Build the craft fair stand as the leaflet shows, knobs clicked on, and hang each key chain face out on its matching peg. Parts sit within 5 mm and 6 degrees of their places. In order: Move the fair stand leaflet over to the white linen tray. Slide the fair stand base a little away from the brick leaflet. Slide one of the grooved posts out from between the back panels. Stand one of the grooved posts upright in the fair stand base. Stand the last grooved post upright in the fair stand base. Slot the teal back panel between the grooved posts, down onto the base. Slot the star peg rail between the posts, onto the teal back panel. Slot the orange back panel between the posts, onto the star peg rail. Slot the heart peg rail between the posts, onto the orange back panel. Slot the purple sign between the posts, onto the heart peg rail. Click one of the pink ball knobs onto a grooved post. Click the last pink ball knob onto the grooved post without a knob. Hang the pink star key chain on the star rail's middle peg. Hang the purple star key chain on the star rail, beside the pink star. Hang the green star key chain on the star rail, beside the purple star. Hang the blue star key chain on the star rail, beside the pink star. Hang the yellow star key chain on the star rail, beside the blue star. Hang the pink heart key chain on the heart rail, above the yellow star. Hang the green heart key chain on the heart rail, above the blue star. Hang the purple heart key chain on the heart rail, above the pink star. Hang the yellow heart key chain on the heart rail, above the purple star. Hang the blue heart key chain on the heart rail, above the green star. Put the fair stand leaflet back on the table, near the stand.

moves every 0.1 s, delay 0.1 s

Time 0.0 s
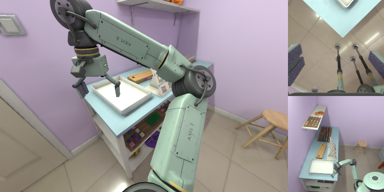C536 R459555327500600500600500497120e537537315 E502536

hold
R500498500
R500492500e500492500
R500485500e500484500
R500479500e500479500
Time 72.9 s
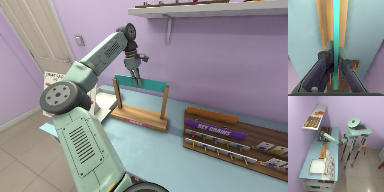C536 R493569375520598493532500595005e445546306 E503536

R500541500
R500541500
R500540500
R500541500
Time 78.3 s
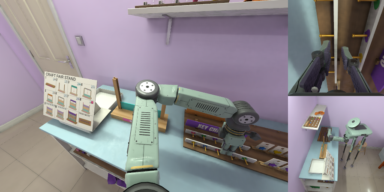C536 R603627309520598493535499594022e503558332 E503536

R500509500
R500502500
hold
R500500500500500500478
R500500500
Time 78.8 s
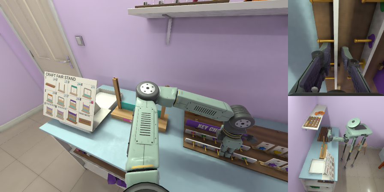C536 R603630309520598494535498594022e503560333 E503536

hold
hold
hold
hold
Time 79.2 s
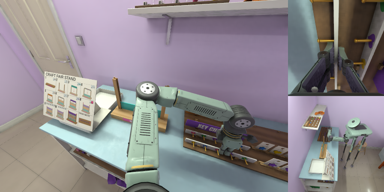C536 R603630309520598494535498594006e503560333 E503536

hold
hold
hold
hold
R500485500
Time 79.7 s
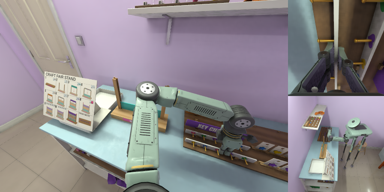C536 R603630309520598494535498594005e503560333 E503536

R499468501
R494451503
R487445505500500501500
R474450512e474494497
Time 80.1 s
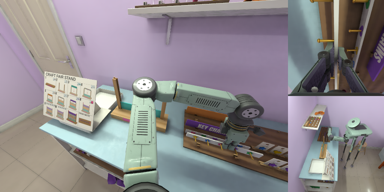C536 R602614310521598494535498594005e501554331 E503536

R460458519e461506499
R449467524e451505495
R446473525
R445475524499499501500
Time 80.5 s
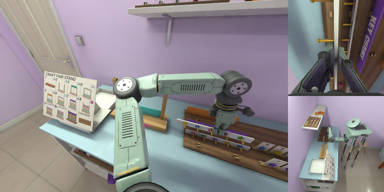C536 R584597318521598494535498594005e485553329 E503536

R443475526
R444476526
R444475526e458496478
R445475525
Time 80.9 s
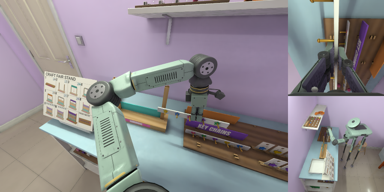C536 R556585330521598494534499594005e459553320 E503536

R445475525500499501500
R444476526
R445476526e476498480
R445476526e479490477
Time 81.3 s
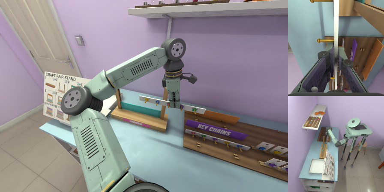C536 R535575340521598494533499594005e449554313 E503536

R445475525e481480472
R445475525500499501500e486482476
R444475526e491489485
R450478529
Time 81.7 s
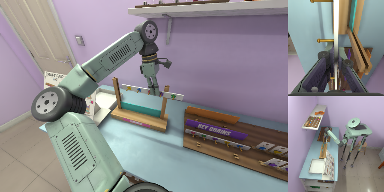C536 R511564351520598493533499594005e440548303 E503536

R460482530e505488498
R479490532e513483502
R495496534e519487510
R504501532
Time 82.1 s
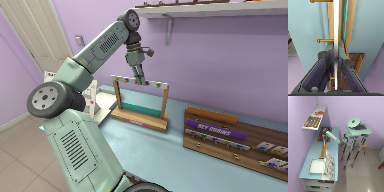C536 R498557364520598493533500594005e442543302 E503536

R507503525
R505502514
R502500505
hold
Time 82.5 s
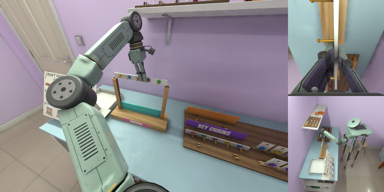C536 R500558373520598493533500594005e449542308 E503536

hold
R500506500
R500510499
R500510500
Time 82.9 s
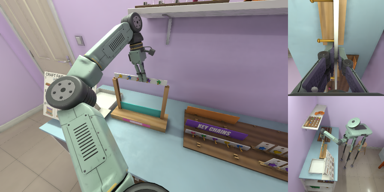C536 R499560373520598494533499595005e448543307 E503536

R500507500
R500504500
hold
hold
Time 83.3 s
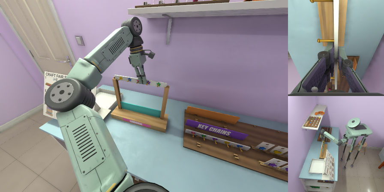C536 R499562373520598494533499595005e447544307 E503536

hold
R500514500
R500528500
R500537500
R500541500
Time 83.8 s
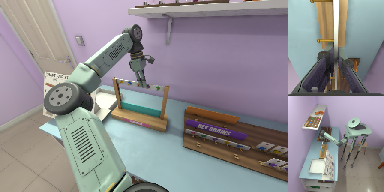C536 R500570373520598494533499594005e445547307 E503536

R500542500
R500542500
R500542500
R500541500
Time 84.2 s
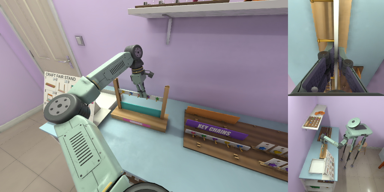C536 R500589373520598494533500594005e439557307 E503536

R500537500
R500530500
R500522500
R500513500500500500516
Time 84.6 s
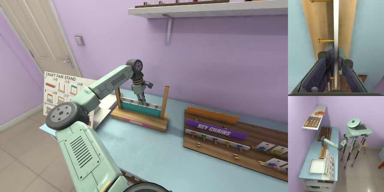C536 R500604373520598494533500594005e436566306 E503536

hold
R500501500
hold
hold
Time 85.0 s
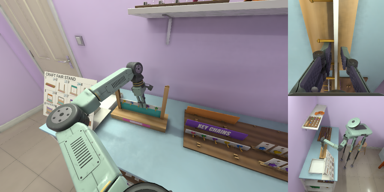C536 R500606373520598494533500594022e436568306 E503536

hold
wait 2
R500485500
R503471501
R515469503
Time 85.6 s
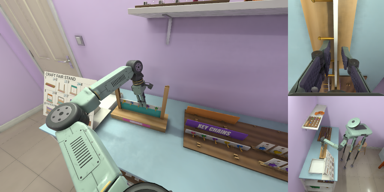C536 R500602373520598494533499595022e436566306 E503536

R529476507
R544483512
R555485514
R561487514
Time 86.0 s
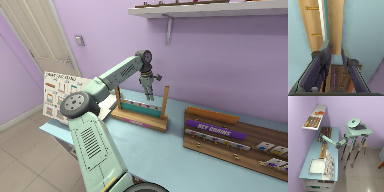C536 R515592377520598493533500594022e445559313 E503536

R563489513
R564492511
R564495508
R564499505501501500500
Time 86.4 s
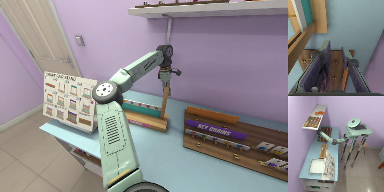C536 R543587382519598493533500594022e467555324 E503536

R564503502
R565507498
R564510495501500499500
R562515493
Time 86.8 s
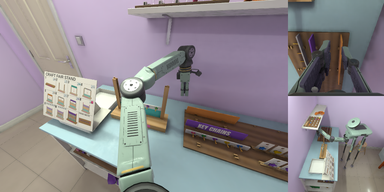C536 R571589382519598493534500594022e490554331 E503536

R563519490
R561523486
R558525484501501499500
R554527483
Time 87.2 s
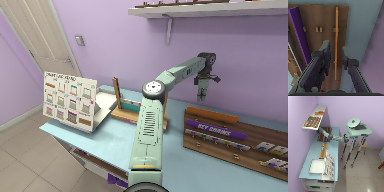C536 R598597377519598493534500594022e511558332 E503536

R548526483
R536521486
R524514491
R511507496500500500500
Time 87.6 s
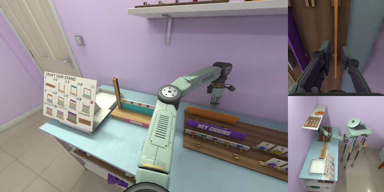C536 R616607370519598493535500594022e526562330 E503536

R504503499
hold
hold
R500514500
R500529500
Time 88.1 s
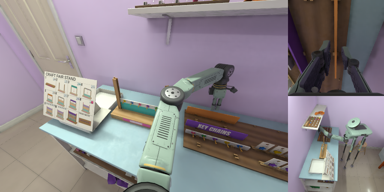C536 R618608369519598493535500594022e529563329 E503536

R499537500
R499535500
R500527500
R500517500
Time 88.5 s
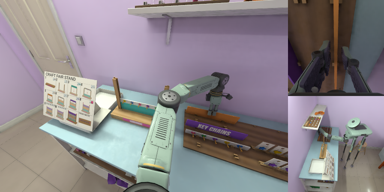C536 R618622369519598493535500594022e527570331 E503536

R500508500
hold
hold
R500500500500500500478
hold
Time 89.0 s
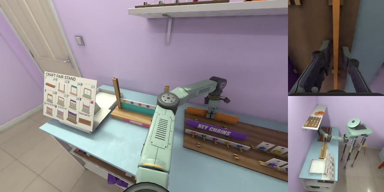C536 R618627369519598493535500594022e526573332 E503536

hold
hold
hold
hold
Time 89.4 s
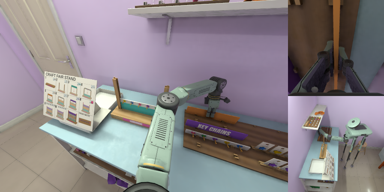C536 R618627369520598493535500594006e526573332 E503536

hold
hold
hold
hold
R500484500
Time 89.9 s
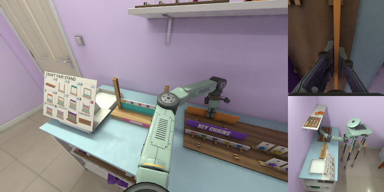C536 R618627369520598493535500594005e526573332 E503536

R499467499
R496452496
R491445490
R481447479
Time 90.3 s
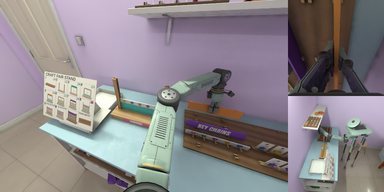C536 R617611368520598493535499594005e526566331 E503536

R471455468499500500500
R464463461
R460469459e451477498
R457471460
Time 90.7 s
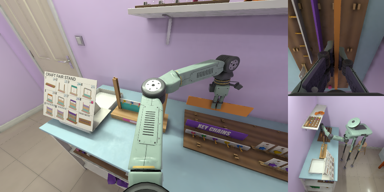C536 R604593354520598494535499594005e511555331 E503536

R454471462
R451472468
R448473474
R444474480
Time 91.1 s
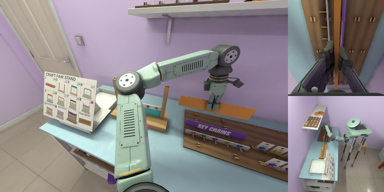C536 R583580339520598494535499594005e488547328 E503536

R441475487499499501500
R439476495
R439479502
R438481509
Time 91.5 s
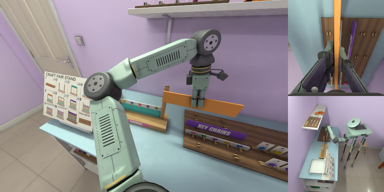C536 R558569334520598494534499594005e466544320 E503536

R438483514
R440485520
R440487525e472501478
R440488527500499500500e475495475
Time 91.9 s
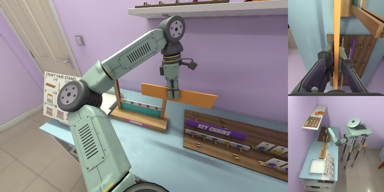C536 R531562341520598493534500594005e450548312 E503536

R440488527e480495478
R440489528500499501500e484490478
R442489529e490490483
R449490530e497493492
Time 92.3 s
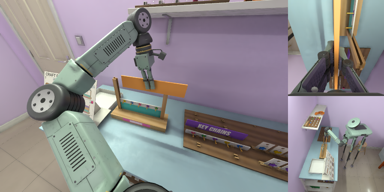C536 R505557353520598493533500594005e441545302 E503536

R457492533e504490496
R476496534e513488505
R493500534e519492513
R503502532e521495516
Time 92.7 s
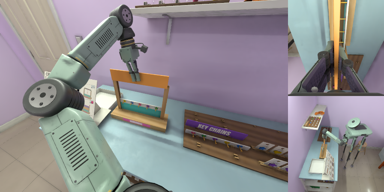C536 R491554367520598492533501594005e443541301 E503536

R506503526501499500500
R505502515
R502501505
hold
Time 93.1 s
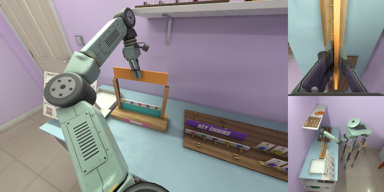C536 R493555375520598493532500595005e450540307 E503536

hold
R500505500
R500509500501500500500
R500509500
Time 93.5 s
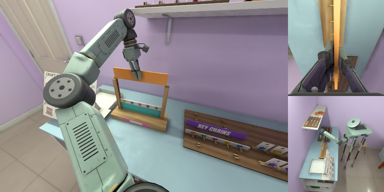C536 R492556375520598494532500595005e449540307 E503536

R500507500
hold
hold
hold
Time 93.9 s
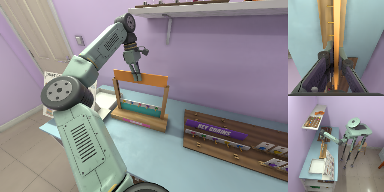C536 R492559375520598494532499595005e448542306 E503536

R500500500
R500502500
R500515500
R500528500
R500537500
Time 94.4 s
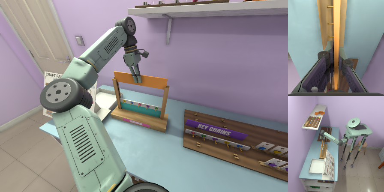C536 R492563375520598494532499595005e446543306 E503536

R500543500
R500544500
R500542500
R500539500
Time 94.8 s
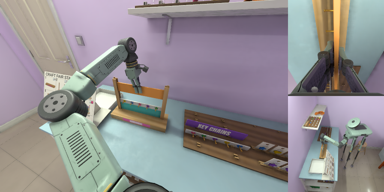C536 R493582375520598494532499595005e440552305 E503536

R500533500
R500522500
R500513500500500500516
R500506500
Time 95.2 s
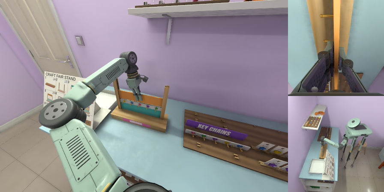C536 R493595375520598494532499595005e436560304 E503536

hold
hold
hold
hold
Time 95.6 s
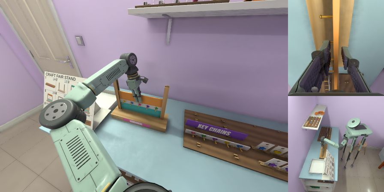C536 R493596375520598494532499595022e436561304 E503536

hold
hold
R500485500
R500469499
R503463497
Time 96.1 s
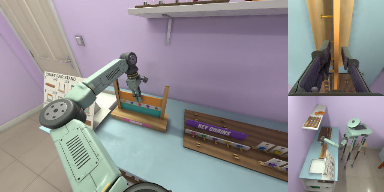C536 R493593375520598494532499595022e436560304 E503536

R507467492
R517480481
R528495469e495492490
R536503460e493494489
